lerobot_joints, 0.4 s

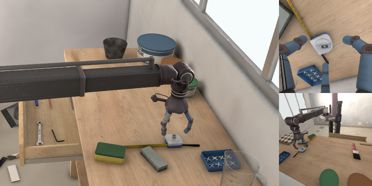R joints -50 253 253 0 -90 -29, 657 725 955, 0 0 -100, 19 98 0, 90, tips 0 -53 147, 44 25 147, -47 27 147. Torso joints 721. Camera 1149 -548 1935, -39 75 -53, 85 52 11
{"j1.pos": -50.0, "j2.pos": 253.0, "j3.pos": 253.0, "j4.pos": 0.1, "j5.pos": -90.0, "j6.pos": -29.1, "grip.pos": 63, "thumb_x.pos": 0.0, "thumb_y.pos": -53.2, "thumb_z.pos": 146.8, "index_x.pos": 44.2, "index_y.pos": 25.4, "index_z.pos": 147.0, "middle_x.pos": -47.2, "middle_y.pos": 27.0, "middle_z.pos": 146.9, "t1.pos": 720.9}

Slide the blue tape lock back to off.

{"j1.pos": -50.0, "j2.pos": 252.7, "j3.pos": 252.7, "j4.pos": 0.2, "j5.pos": -89.9, "j6.pos": -29.1, "grip.pos": 55, "thumb_x.pos": 0.0, "thumb_y.pos": -48.3, "thumb_z.pos": 146.8, "index_x.pos": 28.0, "index_y.pos": 16.5, "index_z.pos": 147.1, "middle_x.pos": -51.4, "middle_y.pos": 29.5, "middle_z.pos": 146.8, "t1.pos": 720.4}
